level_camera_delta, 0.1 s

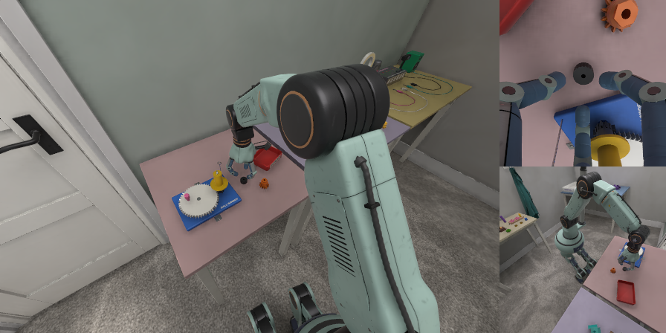R -24 555 496, 0 100 1, -29 1 -96, 42, tips 0 -29 147, 25 14 146, -25 14 147. Base. Head -23 47. Camera 616, 0 73 69, 100 0 0

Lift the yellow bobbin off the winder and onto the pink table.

R491460494500499500499t500501500i500500500m500500500 B500500500
